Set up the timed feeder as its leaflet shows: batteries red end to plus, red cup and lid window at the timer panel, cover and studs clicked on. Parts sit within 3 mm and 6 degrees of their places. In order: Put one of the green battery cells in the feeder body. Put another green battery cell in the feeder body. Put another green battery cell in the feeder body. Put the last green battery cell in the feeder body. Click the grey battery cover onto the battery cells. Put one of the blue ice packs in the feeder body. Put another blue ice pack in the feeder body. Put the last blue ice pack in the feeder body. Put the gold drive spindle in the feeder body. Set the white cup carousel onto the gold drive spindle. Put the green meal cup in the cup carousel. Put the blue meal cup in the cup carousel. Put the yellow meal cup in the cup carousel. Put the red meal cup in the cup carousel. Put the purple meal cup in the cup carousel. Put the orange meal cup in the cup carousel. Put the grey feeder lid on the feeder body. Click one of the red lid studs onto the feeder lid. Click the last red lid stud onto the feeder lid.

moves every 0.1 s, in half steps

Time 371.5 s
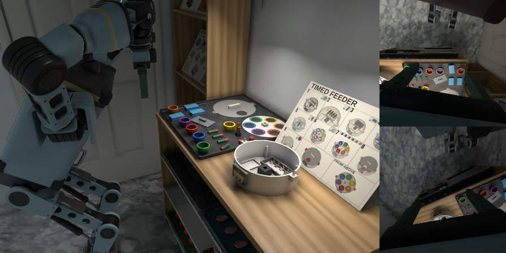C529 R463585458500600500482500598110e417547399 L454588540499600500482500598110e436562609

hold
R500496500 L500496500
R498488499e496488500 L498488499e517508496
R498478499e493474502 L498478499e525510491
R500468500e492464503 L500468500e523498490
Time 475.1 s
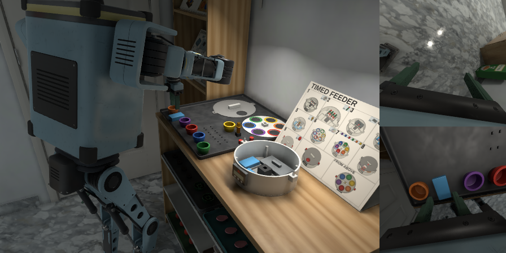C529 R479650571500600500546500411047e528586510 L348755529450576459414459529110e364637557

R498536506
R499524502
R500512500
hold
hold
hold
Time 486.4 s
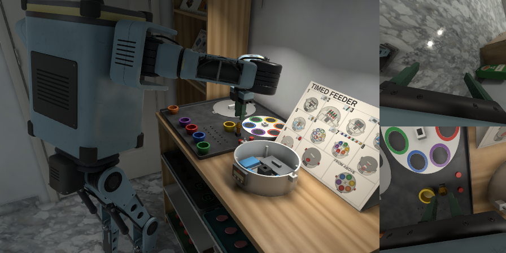C529 R551643529500600500541500409027e553573452 L348755529450576459414459529110e364637557

hold
hold
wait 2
R501512498500494500500
R503526499500488500500
R500532500500490500500
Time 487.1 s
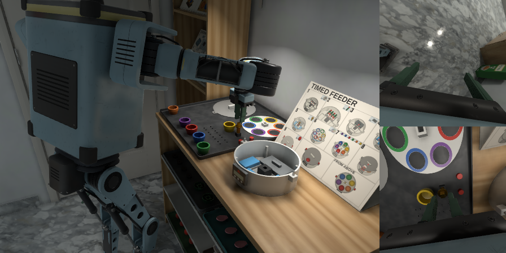C529 R551647529500600500546500411027e553574453 L348755529450576459414459529110e364637557

R500530500
R500524500501498498500
R500516500
R498508499
hold
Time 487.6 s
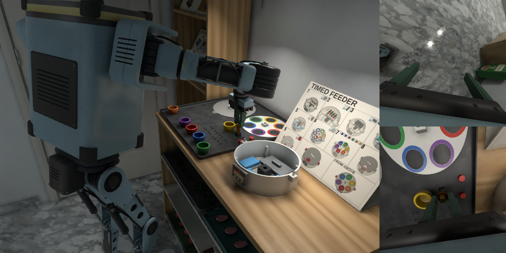C529 R551651528501600500547500412027e553576453 L348755529450576459414459529110e364637557

hold
R500500500500500500481
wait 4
R500500500500500500497
R500500500500500500497
R500500500500500500504
hold
hold
hold
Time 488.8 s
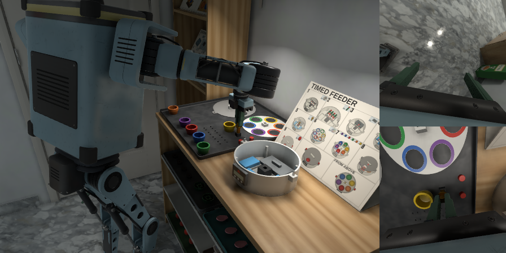C529 R551651529501600500547500412011e553576453 L348755529450576459414459529110e364637557

R500482500
R500460500
R501432496501500503500
R503414488e506460479
R505408472
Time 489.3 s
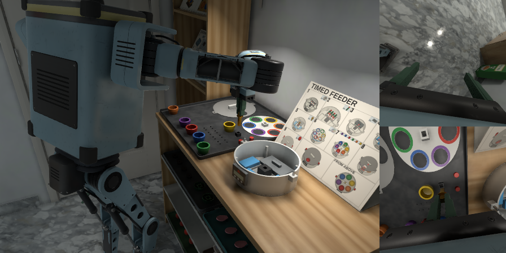C529 R551635526500600501548501412011e554571450 L348755529450576459414459529110e364637557

R508416452
R513436428500498500500
R517460408
R519484398
R518498395499498502500
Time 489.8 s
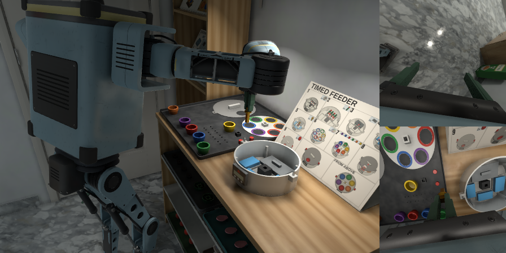C529 R556624504500600501549500413011e550563429 L348755529450576459414459529110e364637557

R518502395
R520502396498498499500
R520502396498498499500
R520502396500498500500
R517504397
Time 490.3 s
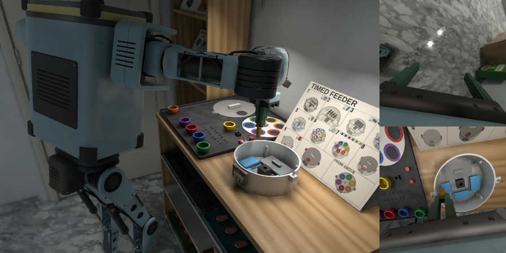C529 R561625476500600500550500414011e538557405 L348755529450576459414459529110e364637557

R517508403500498500500e448482441
R514518420498498499500
R512528438
R505544465
R503554488
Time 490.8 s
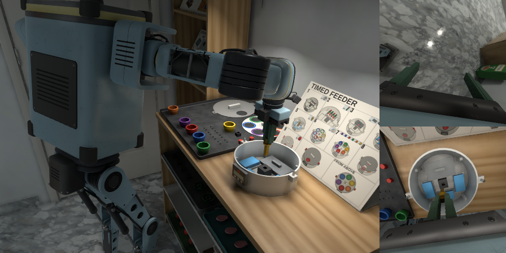C529 R564633459500600500551500414011e528553395 L348755529450576459414459529110e364637556

R501556498
R500548500
R500534500
R500522500
R500510500
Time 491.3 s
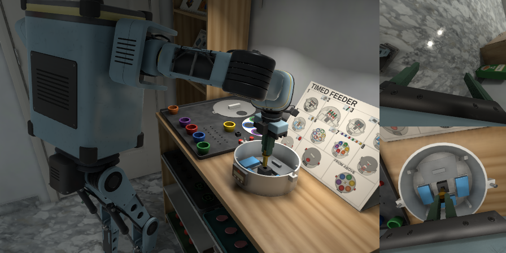C529 R564643459500600500551500414011e531554398 L348755529450576459414459529110e364637556

R500504500
hold
hold
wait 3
R501502498501500503500
R499504497503498508500
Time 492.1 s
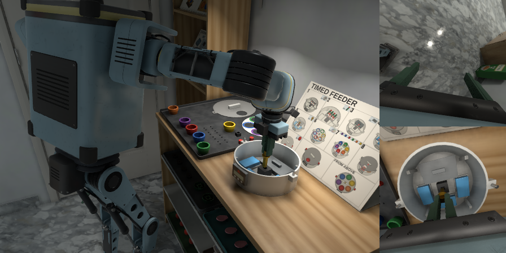C529 R564644459498600501551501414011e531554398 L348755529450576459414459529110e364637556

R499506497
R499508497
R500510500
R500514500
R500522500
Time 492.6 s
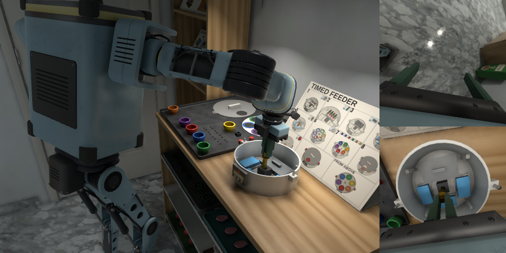C529 R564645459497600502552503414011e532554398 L347755529450576459414459529110e364637556

R501530498
R501534498
R501534498
R501534498498500499500
hold
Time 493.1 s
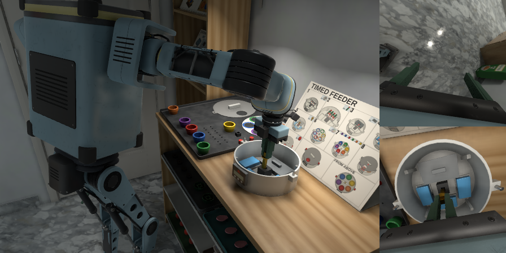C529 R564646459497600501551503414011e532555399 L347755529450576459414459529110e364637556

hold
R501524498
R501514498
R501504498
R501494498
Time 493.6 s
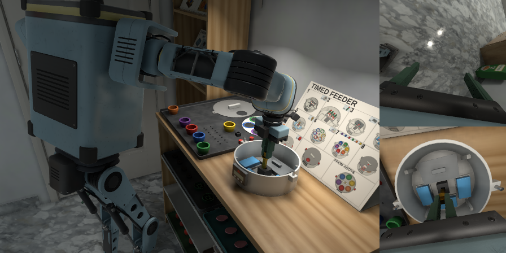C529 R564646459496600501551503414011e532554399 L348755529450576459414459529110e364637556

R501488498
R499486502
R499490502
hold
hold
hold
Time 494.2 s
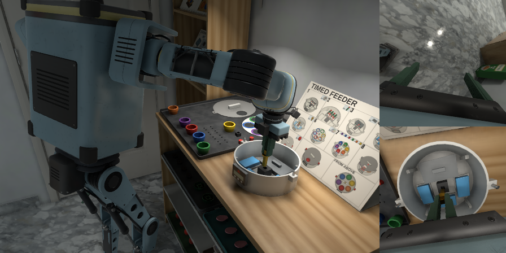C529 R564644459497600501551503414011e531554398 L348755529450576459414459529110e364637556

hold
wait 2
R504502501500500496500
R506504502500500494500e497506497
R504506501
R502508501501500498500
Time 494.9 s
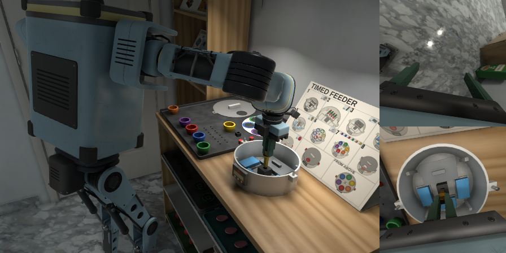C529 R565645459500600501551501414011e531555398 L348755529450576459414459529110e364637557

R500512500
R498516499
R501518498
R500518500
R500518500
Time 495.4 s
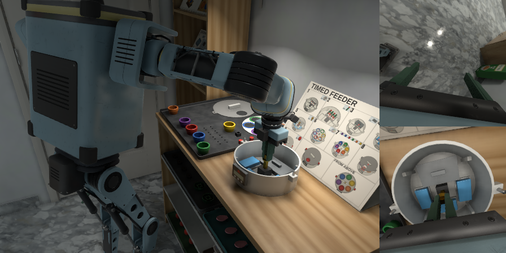C529 R565649459500600502551502414011e532555399 L348755529450576459414459529110e364637557

R500516500
hold
hold
hold
R500500500498500499510
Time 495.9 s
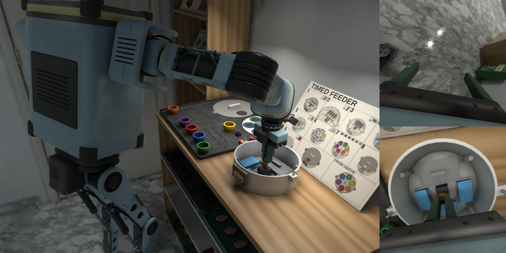C529 R565651459500600502551501414012e533556400 L348755529450576459414459529110e364637557

R500500500498500499509
R500500500500500500500
hold
R500490500
R500472500
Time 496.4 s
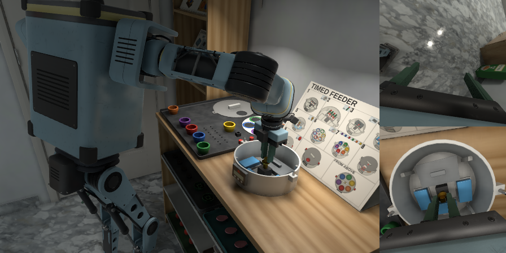C529 R565649459500600501551501414020e533555400 L348755529450576459414459529110e364637557

R502450512500502500500
R506432533
R511434558500502500503
R518454585499502502500
R521478601499502502500
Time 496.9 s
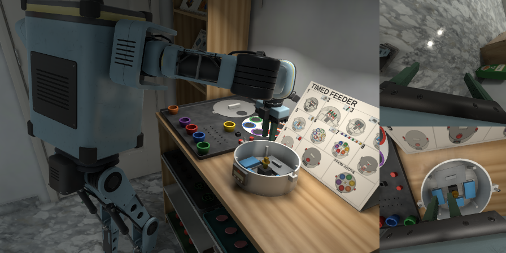C529 R568634474500600501550501413023e536556403 L348755529450576459414459529110e364637557

R522496608500502500500
R523504606500504500504
R523506606
R522506608500502500500e540522595
R522508608500502500500e534516599
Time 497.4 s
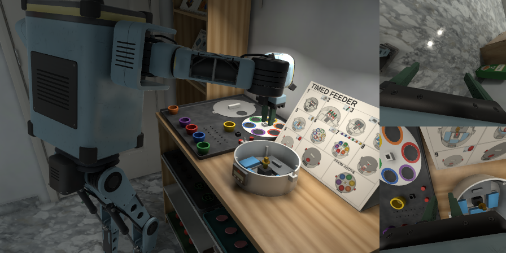C529 R574635503500600501548501412027e549564427 L348755529450576459414459529110e364637557

R522506608500504500504
R521508605
R523508606501502498500
R523508606501502498500
R522514601501504498504
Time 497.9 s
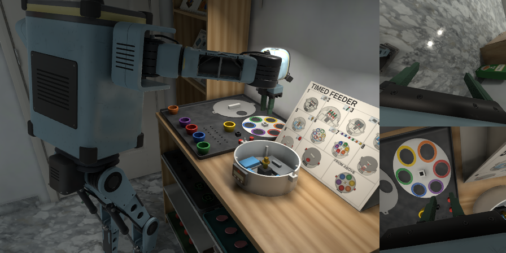C529 R580637532500600500545500411035e554569457 L348755529450576459414459529110e364637557

R520524596
R518538585500502500500
R514552568
R510560545
R506558524e477522547
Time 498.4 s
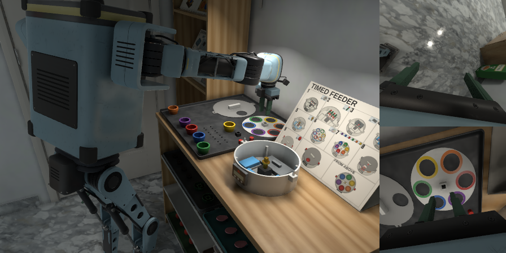C529 R583649551499600500544500410035e548577483 L348755529450576459414459529110e364637557

R505546509501502498500
R504530501
R500520500
R500508500
hold
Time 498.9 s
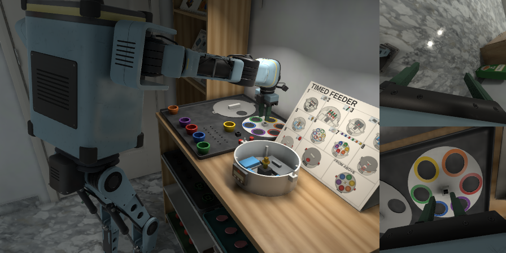C529 R584655552500600500543500410035e545580487 L348755529450576459414459529110e364637556

hold
hold
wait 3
R506512496
R511524494
R509530493498502499500
